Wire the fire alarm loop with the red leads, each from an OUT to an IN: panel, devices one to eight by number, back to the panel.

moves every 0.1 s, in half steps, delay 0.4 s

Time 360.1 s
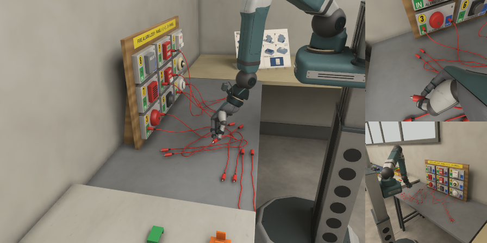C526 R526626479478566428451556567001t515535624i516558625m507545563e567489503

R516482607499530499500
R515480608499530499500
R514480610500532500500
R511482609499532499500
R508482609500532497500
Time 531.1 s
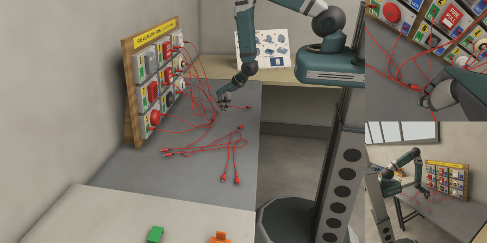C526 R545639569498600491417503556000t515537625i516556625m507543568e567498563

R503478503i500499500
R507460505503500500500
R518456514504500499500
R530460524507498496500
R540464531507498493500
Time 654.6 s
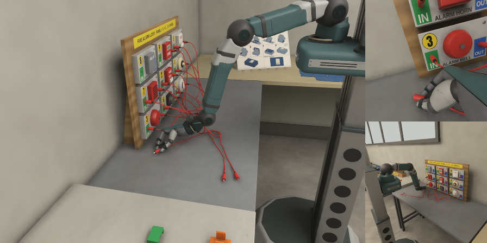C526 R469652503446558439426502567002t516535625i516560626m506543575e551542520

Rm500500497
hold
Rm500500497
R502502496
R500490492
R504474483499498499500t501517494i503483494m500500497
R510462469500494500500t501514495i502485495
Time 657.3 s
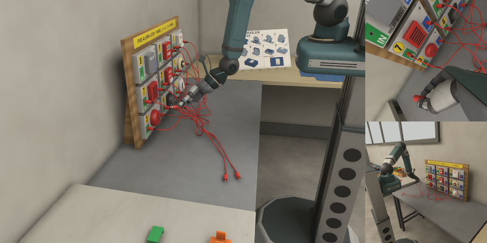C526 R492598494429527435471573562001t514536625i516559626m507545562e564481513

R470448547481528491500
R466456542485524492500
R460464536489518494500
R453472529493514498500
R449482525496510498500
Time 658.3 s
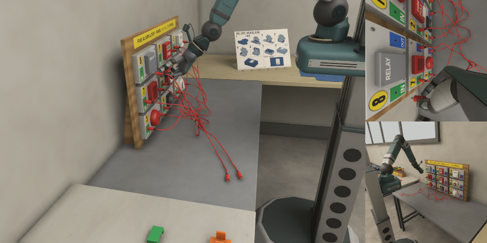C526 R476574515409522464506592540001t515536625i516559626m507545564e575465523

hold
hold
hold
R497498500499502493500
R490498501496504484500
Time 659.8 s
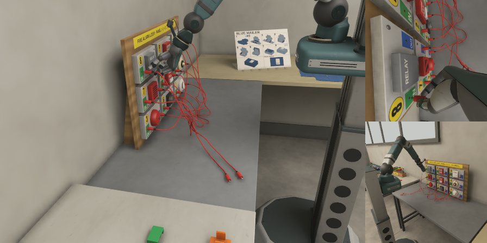C526 R467572518411533468521591536001t515536625i516559626m507545564e572468524

R494500503
R493500504
R493500501500500500500
hold
R497500500
R496500501497502500500
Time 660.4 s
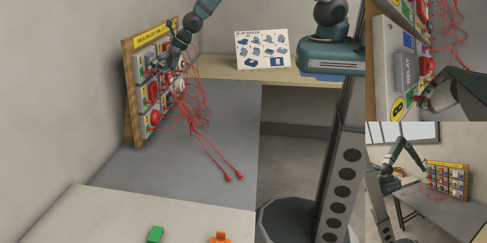C526 R466573518411534468521591537001t515536625i516559626m507545564e572469524

R496500501497504500500t501510497
R497500500496506501500t502511497i502489497
R497502500497504506500t502512496i502488496m500500499
R497502500500500508500t502513496i502486496
R497500503507492502500t503514495i503484494
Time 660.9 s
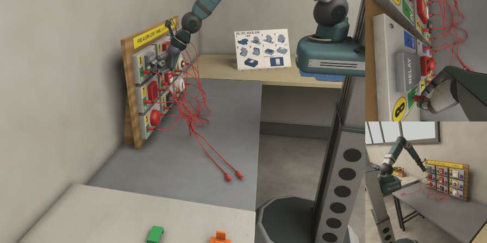C526 R465572518411533469522591536001t514536625i516559626m507545564e571469524

R496496504512486492500t503515495i503483494
R494494503506492489500
R496496501499502493500
R497500500496506501500
R497502497497504506500
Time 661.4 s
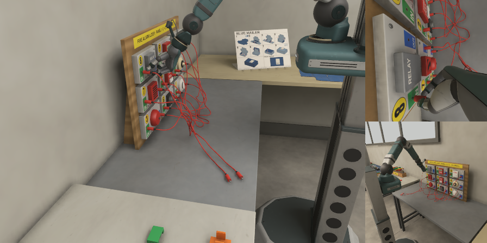C526 R465573518411532468519591538000t514537624i516559626m507545563e571470524

R497500497498502504500
R497500500
hold
hold
hold
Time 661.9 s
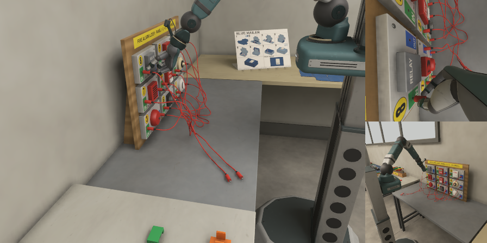C526 R465572518412535468522590537000t513537624i516559626m507545563e571470524

R497498500499502496500
R497496500498504489500
R497496500499504487500t504515495i502484494m500500499
R496496501501500489500
R496498504507490496500
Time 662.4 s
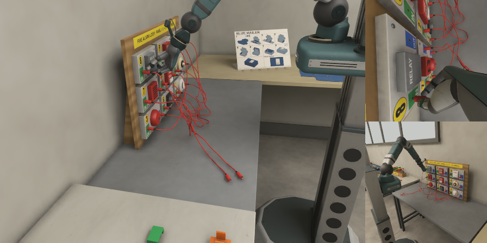C526 R465573518412534468522590537000t513537624i516559626m507545563e571470524

R494500505511482506500
R494504503506490516500
R497506500496504522500
R496504496488514516500
R496502496484518506500t506515495
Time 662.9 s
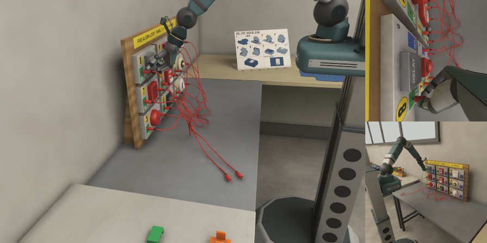C526 R464572519415542467527587540000t513537624i516559626m507545562e571470524

R494498497492510494500
R493494501502498485500
R491494505510488488500
R493498507513482493500
R494502503507490505500
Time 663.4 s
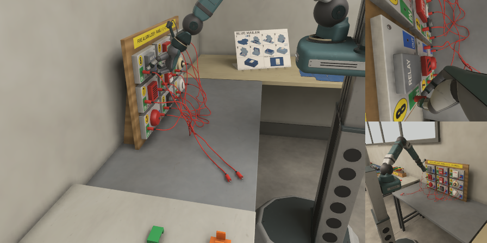C526 R464573518409530470519592534000t513537624i516559626m507545562e571470524

R494504500498500513500
R496502498495506510500
R494500500496506501500
R494500500497504497500
hold
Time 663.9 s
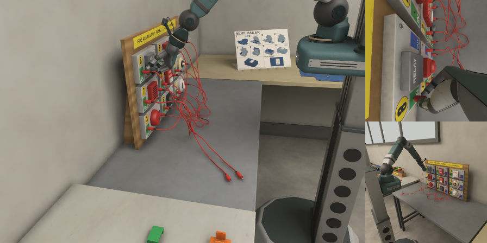C526 R464572519413537466521589541000t514537624i516559626m507545562e571470524

hold
R496500501t503511496i502488496
R497500500t501504499i501496499
Rt500499500i500501500
R499500499499500501500t500497500i499503500
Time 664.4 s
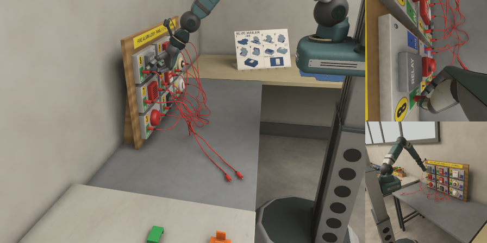C526 R464572518412535468522590538000t514537624i516559626m507545562e571470524

R503506494497502506500t500495500i499504499
R509512492495502510500t501493500i500505499m500499505
R515512492495504513500i500504499
R517508492494504514500t501497500i500501500m500499508
R514504495495504510500i500499500
R509502498497502506500m499501504
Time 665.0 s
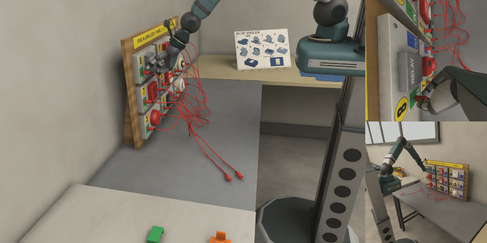C526 R464573518411533468520591537004t514534624i515563626m507545562e571470524

Rm499500502
Rm500500502
R500500500m500500502
Rm500500502
hold
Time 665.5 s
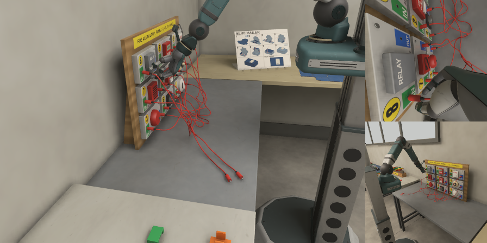C526 R467574516408523470512594533010t515529624i515565625m507544571e571469523

hold
R499502499
R497504497t500505500i500495500
R497504497
Rt500505500i500495500
Rt500502499i500497499
Rt500507498i501493498m500500499
Rt500503499i500497499m500501500
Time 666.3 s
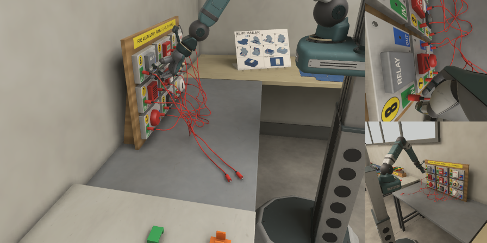C526 R467575516407523470512594533007t515531624i515563626m506543574e571470523

Rt501507498i501493498m500500498
Rt502510496i502489496m500500497
hold
R499496501t502510497m500500497
R497492506m500500497
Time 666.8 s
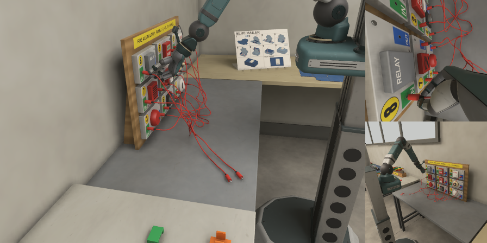C526 R467575516408523469512594533000t515537623i516557625m506544573e571470523

R493490507t501509497m500500497
R487492506t502511497i502488496m500500497
R480494505t502511496m500500497
R477494505m500500497
R474494505i502487495m500500497
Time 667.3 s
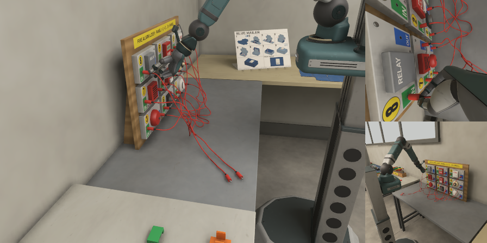C526 R467574516408523470512594533000t515539623i516556624m506544569e571470523

R473496506500500500500
R478494506
R478494506500500503500t503511496m500501498
hold
hold
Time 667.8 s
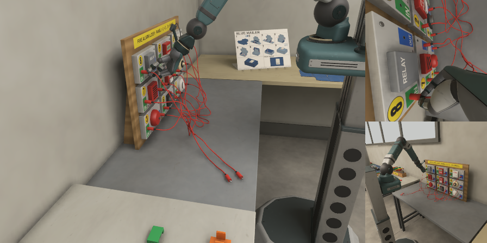C526 R465574517408524470513593533000t514539623i516556624m507544564e570470523

R486496502
R493498501
R499500501
R504500499
Rt502506498i501492497m500500502
Rt501497501i500502500m500499507
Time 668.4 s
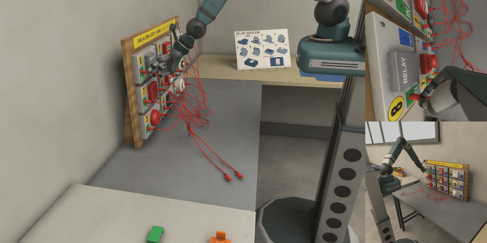C526 R465573517408524470514593534000t514539623i516556624m507545562e570470523

Rt500490502i499509501m500500507
Rt500489501i499509501m500499509
Ri499508501
Rt500497500i499503500
hold
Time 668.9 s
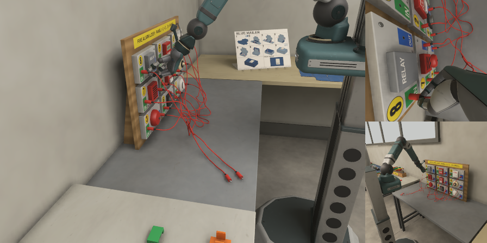C526 R466574517408523470513593533000t515538623i516557624m507545565e571470523

hold
hold
R520496504
R541492506
R557488503
R568488495500498500500
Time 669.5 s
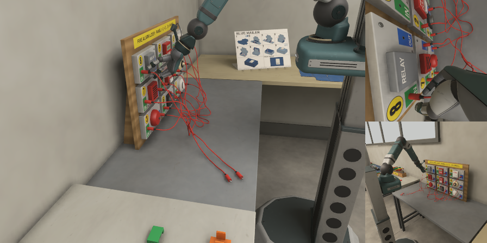C526 R466574516408523470513593533011t515528624i515566625m507544574e571470523

R579488485503494500500
R583490475506488500500
R579498468511480501500
R571508465520470501500
R558520460531456501500
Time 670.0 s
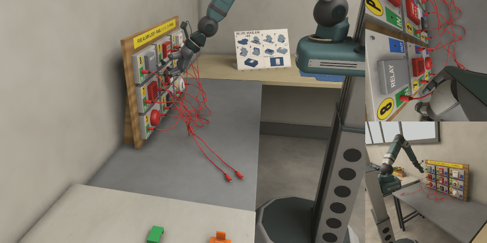C526 R478571517408523469512593533011t515528624i515566625m507544574e577463523

R549528455540448502500t500499500i500501500
R543530455542444505500
R543530455544440506500
R543532452545440505500
R542532451544438506500t500499500
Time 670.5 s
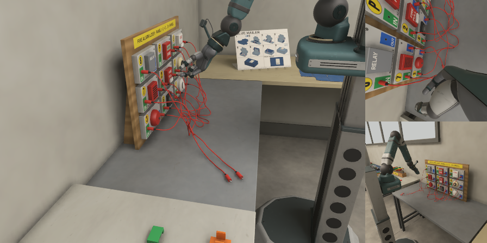C526 R498573508417529452501587550011t515528624i515566625m507544574e586457521

R542532451544438506500
R542536451542438508500
R542544451541438509500
R542550448541438509500i500501500
R542560448538438509500
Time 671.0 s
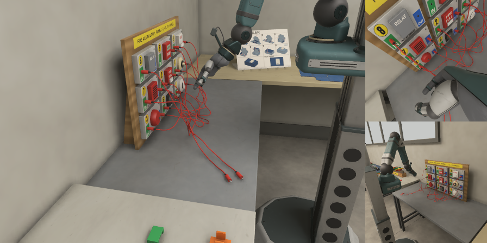C526 R511582495449551430462560571013t515527624i515566625m507544574e584459517

R540568449538438509500
R540578449536438510500
R540586449535438511500
R540594449533438513500
R542598451532438514500
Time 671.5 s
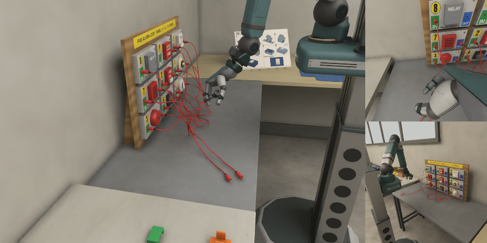C526 R522594483482573434424532556013t515527624i515567625m507544574e578465509

R542598454531440513500
R539594456528444513500
R533582462519456509500
R527568470511472506500
R515540484506486503500
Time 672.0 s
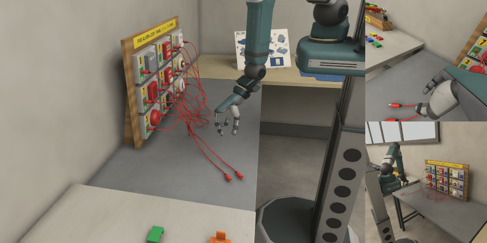C526 R535621470506593463400508505014t515527624i515567625m507544574e568483495

R506512495
hold
hold
hold
R498518483500496500500
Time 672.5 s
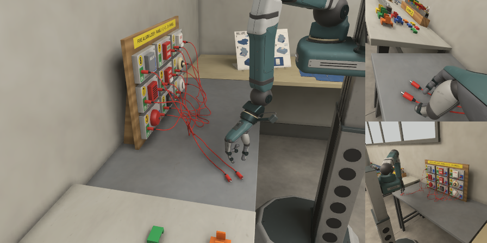C526 R543641462509598481404503472014t515527624i515567625m507544574e566501484

R497538470500494500500
R498542472500494500500
R498536480
R499528490
R500520497
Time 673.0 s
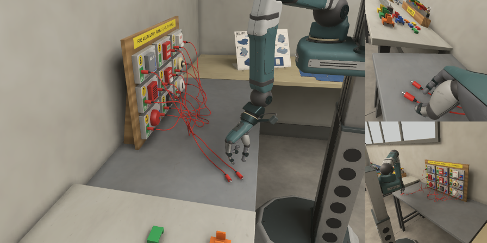C526 R543641462509598482404503471014t515527624i515567625m507544574e566503483

R500512500
hold
R501502501500500500500
Rt500505500i500497500
hold
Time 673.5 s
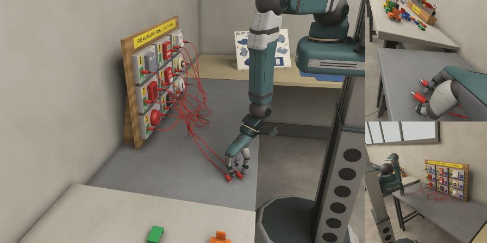C526 R543652456509598482406503467013t515527624i515567625m507544574e565512479

Rt500505500i500497500
Rt500504500i500496500
Rt500504500i500496500
Rt500504500i500496500
Rt500504500i501495500
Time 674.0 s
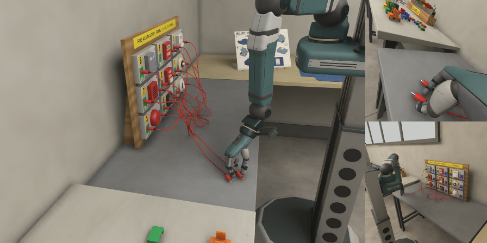C526 R542652456509598482406502467009t515530624i515565625m507544574e565512479

Rt500504500i501495500
Rt500501500i500498500
Rt500502499i500497499m500500499
Rm500500498
Rt500504499i501495499
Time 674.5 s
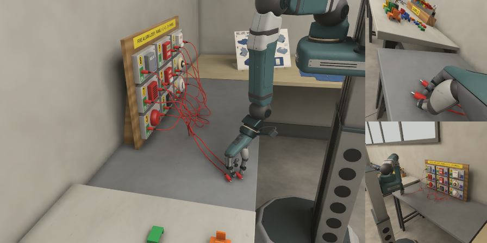C526 R542652456509598482406502467002t515535625i515562626m507544574e565512480

R504504502m500500498
hold
hold
R500504503487518495500
R498504504475534493500
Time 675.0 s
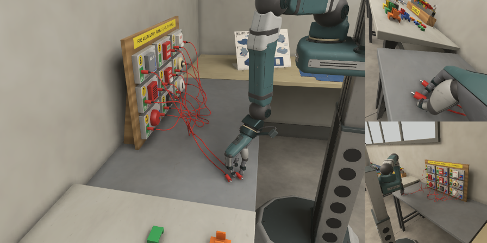C526 R542652456509598482406502467002t515536624i515561626m507544572e565512480

R497506506468540494500
R495506507465540494500
R495506507462538497500
R497508506460534501500
R498508507459532502500
R498510507457530504500
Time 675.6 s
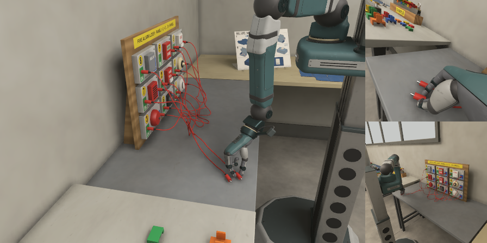C526 R542652456507595468402502482001t515535625i516560626m507544571e564515480

R498510507456526508500
R500510508457522509500
R500508506473514506500
hold
hold
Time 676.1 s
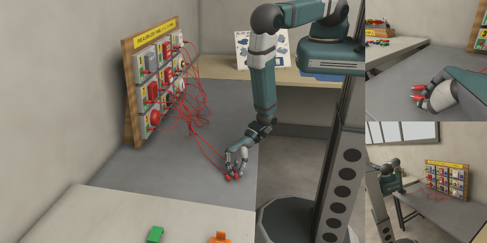C526 R541652456492577436401502514001t515535625i516560626m507544571e563528481

hold
Rt500507498i500495498m500500499
Rt501511497i501491497m500500498
Rt501516495i502487495m500500497
R500500503i502486495m500500497
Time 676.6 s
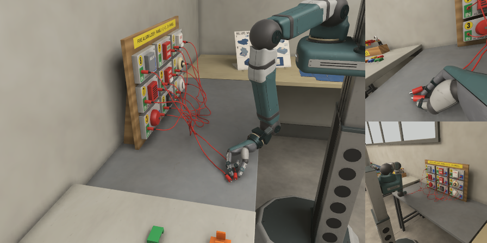C526 R540652456480558421404502526001t516535625i516560626m507544571e563537482

R500486503m500500497
R500468503m500500497
R497450503499502499500m500500497
R497438508497504497500
R489434526493512493500m500501498
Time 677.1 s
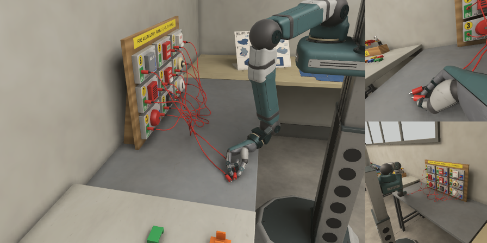C526 R540652457480559421404503526000t516537625i516559625m507544568e563537482

R479436549489522485500
R473438563485530481500
R470438571484534479500
R468438572482536481500
R468438572482536481500
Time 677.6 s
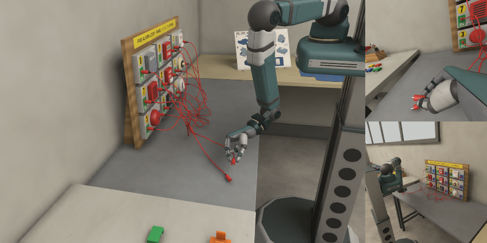C526 R538637461477557421406508533000t516537625i516559625m507545564e561524484

R468438575482536481500
R468438575481538482500
R468440572481538482500
R468442572481536482500
R468442572481538485500
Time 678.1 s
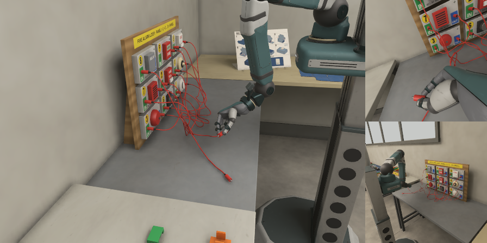C526 R529620480462550422425532557001t516537625i516559625m507545564e558502498

R468444575481538485500
R468446575481538485500
R467446574482536486500
R467448574482536486500
R467450574481538488500
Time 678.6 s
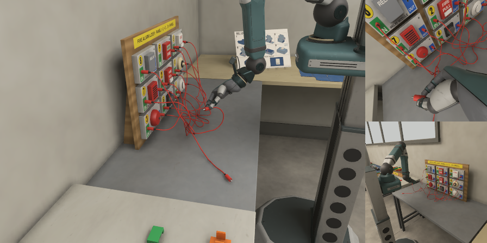C526 R520603500443543431455554571001t516537625i516559625m507545564e564481514

R467450574481538488500
R468452572481538488500
R470452574482538489500
R467454574483536491500
R464458568483534491500
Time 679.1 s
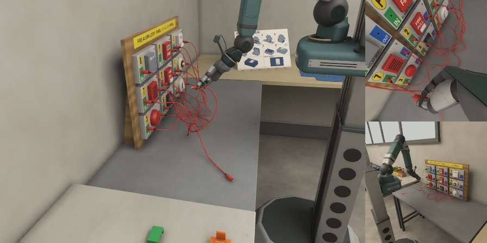C526 R512590518427540445485570570001t516537625i516559625m507545564e576465526

R459462562485530492500
R454470553489524494500
R448478544493516495500
R442488534496510498500
R436494528497506500500
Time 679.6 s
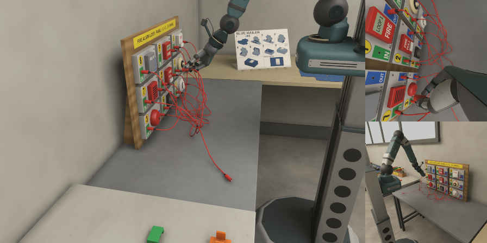C526 R501576539415541467518582555001t516537625i516559625m507545564e585457532

R435498524500504500500
R440500520
R463500512
hold
hold
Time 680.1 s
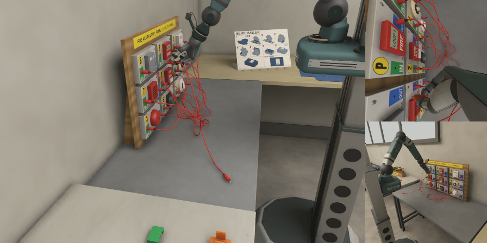C526 R485572549413542475526584548001t516537625i516559625m507545564e582459536

hold
hold
hold
R490500501501496499500
R482500501504492496500
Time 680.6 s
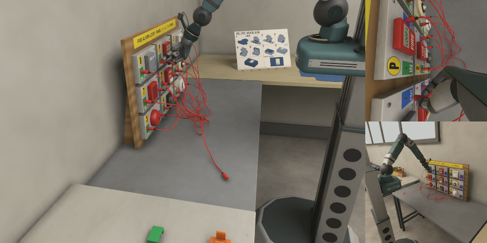C526 R479572551412541475526584548001t516537625i516559625m507545564e578463537

R480500502
R484500504
R491500502
R496500501499502501500
R496500501497504503500
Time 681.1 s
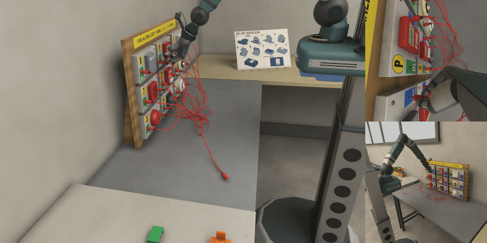C526 R476572552414543473526582551001t516537625i516559625m507545564e577464537

R496500501497506503500
R496502501497506508500
R496502498501502513500
R496500501507492505500
R494496505510486493500
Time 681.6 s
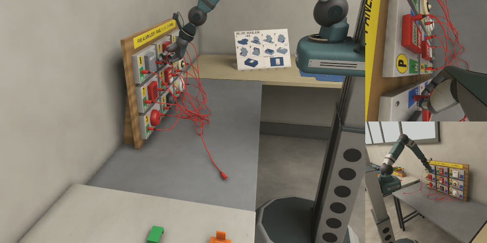C526 R474572552413542475526583549001t515537625i516559625m507545564e576465537

R494494505506488486500
R494494503501494483500
R494498500495506488500
R496502498490514498500
R496502498493514507500
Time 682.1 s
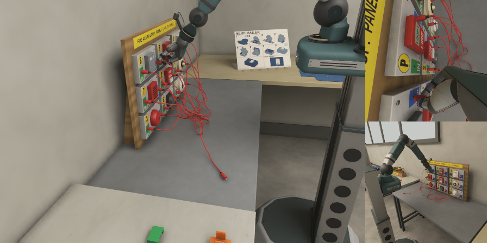C526 R474572552413541473522582553000t515537625i516560625m507545564e576466538

R496504498497508511500
R496504498502502514500
R496502501505496514500
R494498503510488502500
R493496504509484489500
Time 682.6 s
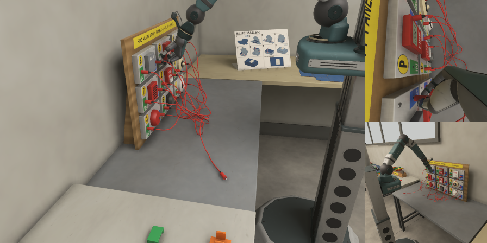C526 R474572552414544475529583547000t514537624i516560625m507545564e575466538

R493496504502494487500
R493498501493506490500
R494500500494508500500
R496502498497506508500
R496502498500502508500
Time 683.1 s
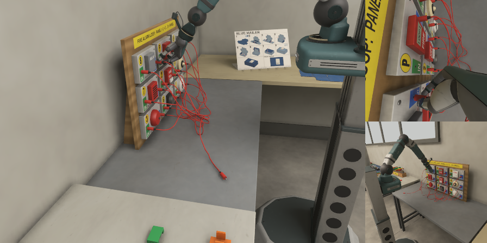C526 R474572553415544471524581554000t515537624i516560625m507545564e575466538

hold
Rt503515495m500500499
hold
Rt503511496i502490497
Rt501504499i501496499
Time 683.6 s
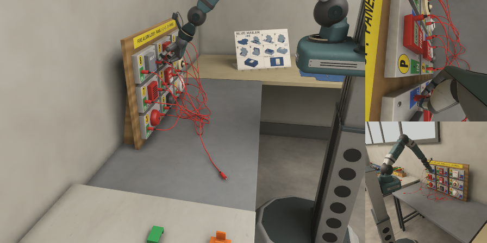C526 R474572552413542474526583550000t514537624i516560625m507545564e575466538

R497500500t500499500i500501500m500500501
Rt500497500i500503500
R499500499t500495500i499504500
R506506497500500503500t500492500i499505500m500498503
R512512495501500507500t500495500i499503500m500499503
R516512494499502511500t501497500i500499500m499499507
